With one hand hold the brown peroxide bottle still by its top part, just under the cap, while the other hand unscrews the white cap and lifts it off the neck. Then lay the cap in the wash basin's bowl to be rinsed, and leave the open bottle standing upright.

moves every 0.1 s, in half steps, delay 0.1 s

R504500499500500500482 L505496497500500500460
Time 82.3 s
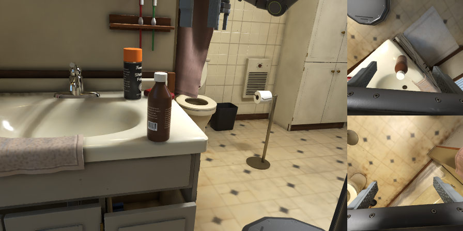C520 R559506618500600500450500413110e618472578 L511500388500600500450500413110e550417332

R502510481494496501500 L502498500502512502460
R501526455485490505500 L495502505503532504460
R499540427473484510500 L489506508505554505500
R500552402466478511500 L484510511506572507500
R500558390462476514500 L480512514504582507463
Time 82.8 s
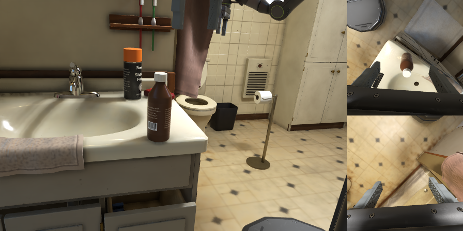C520 R559515603496598482462482410092e621479574 L508501390498600504421501438082e552426331

R501560385460480516500 L477514517502586508500
R499558386458484517500 L477514517502590508500
R499556386459486519500 L479514517500590508500
R499554386459490521500 L481514516498588509500
R501554385459494521500 L481514516496588509500
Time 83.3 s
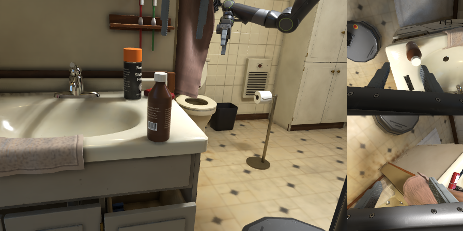C520 R558533568484580442483440422092e628492562 L501506395496600508403494525059e552449335

R501552385457498521500 L481514516496590509500
R500550388457502521500 L480514514495590507500
R498550390459506521500 L482514514493588506500
R496548391462508522500 L484516513493588504500
R494546391464512526500 L486516513492588502500
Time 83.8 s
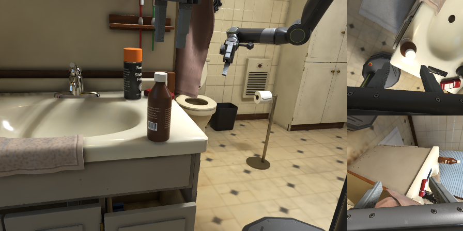C520 R557545540470551419494415448092e634504545 L496511398497600506448493585059e549465344

R492546391467514527500 L490514510490590502500
R487546395473516530500 L493512507492582500500
R483546397483518536500 L497510505493568497500
R482542412495516538500 L498514502496546499500
R484532434505512536500 L502522502498520498500
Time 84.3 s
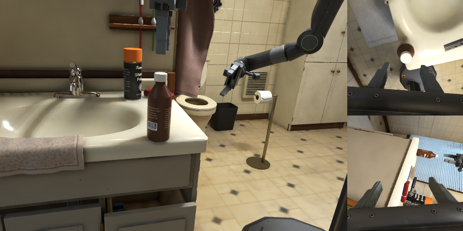C520 R552559509446520418519408465092e636510525 L493516400500600500515500599059e547474352

R490520463510508527500 L504518501
R498508488
L502498502498500502500
R502498502
hold
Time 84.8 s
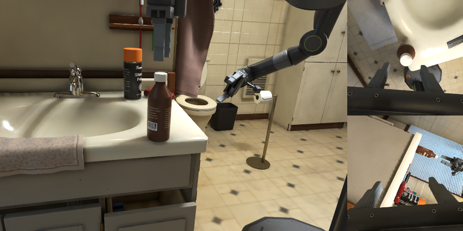C520 R551561506442518420526412461092e636510521 L493517400500600499516500599059e548477354

hold
L504498499
R504496501 L506496499
hold
R504498501
hold
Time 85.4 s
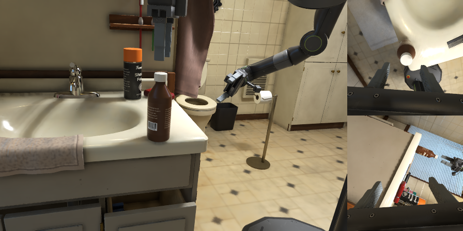C520 R551561506442518420526412461092e637510521 L493517400500600500516500599059e548476353

hold
L499514504500500500487
L497532507
L501540504
L502540502
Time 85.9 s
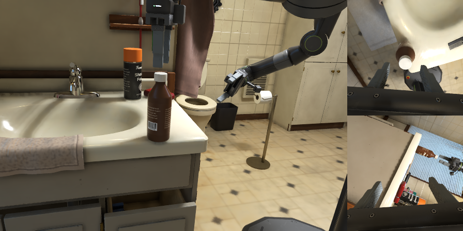C520 R551561506442518420526412461092e637510521 L493524401500600500516500599057e550481357

L502532500
L504522499500500500460
L504510501500500500460
L502502502500500502467
hold
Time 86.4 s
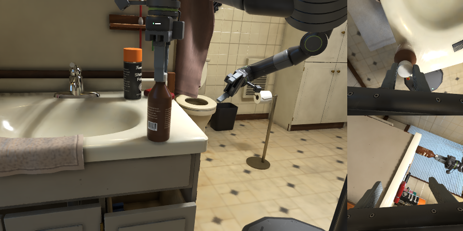C520 R551561506442518420526412461092e637510521 L493529401500600500516500599028e552484359

hold
R501502494503500505500 L502482500
R499504486507500513500 L502466502
R498506478512500520500 L511458512502504498500
R497508474515502525500 L524460528505508493500
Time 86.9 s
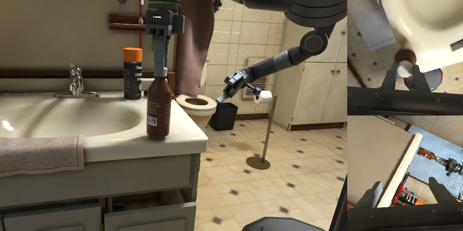C520 R550562503441517421533416457092e636510519 L493524402501600500517500599028e550481357

R494510471521502531500 L544470556512514489500
R490512471528500535500 L559484580518518488500
R489512478532498536500 L565494591520518488500
R487510484534498536500 L567502597522516487500
R487510495538496535500 L563512597522510489500
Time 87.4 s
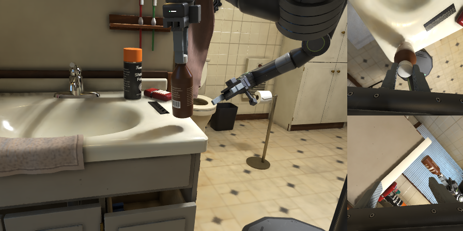C520 R547565496436517425557445439092e635510513 L508521422513598515530482594028e552490367

R486508503539494533500 L558522596520504490500
R489506508537492529500 L554532595515498493500
R490504510534490526500 L548540594509490496500
R492504510529492521500 L539550590503484495500
R493504506524494516500 L532558585499480494500
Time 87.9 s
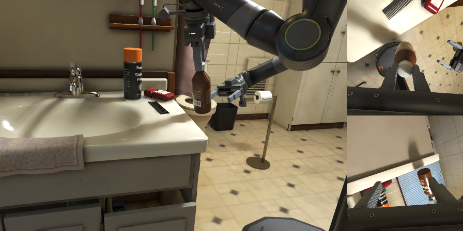C520 R543568498436525428572487432092e632510514 L522533451518595527522470593028e566507393

R494502499515494511500 L527560582494482493500
R493502493507496507500 L527564580492484491500
R491502487 L525566581492486491500
R488504482 L522566579490490492500
R483508475 L520566576489496494500
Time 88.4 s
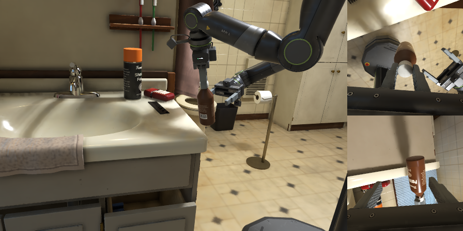C520 R540569496436526427574494433092e629509513 L527550471521595521508476597028e577510421

R473510467500502498494 L519564572489498498500
R468510462 L516554558492500500500
R467512460500500500484 L513538542494502501500
R473510467 L508518521496502501500
R483506477
